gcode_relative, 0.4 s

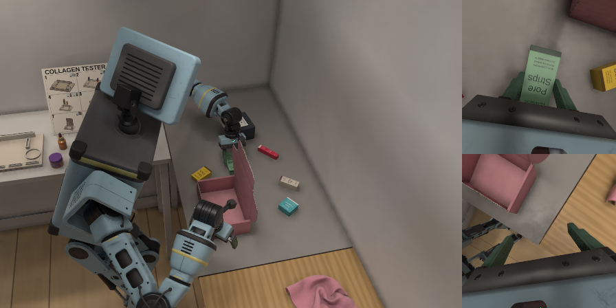R 399 -204 184, 17 29 -94, 87 -50 0, 110. L 433 326 19, 8 -33 -94, -96 -29 2, 56. Base. Camera 411 -1135 1464, 1 72 -69, 100 4 5

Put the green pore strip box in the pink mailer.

T2 G91 G1 X-17.3 Y3.2 Z51.0 A3.9 B1.4 C6.7 S47.0
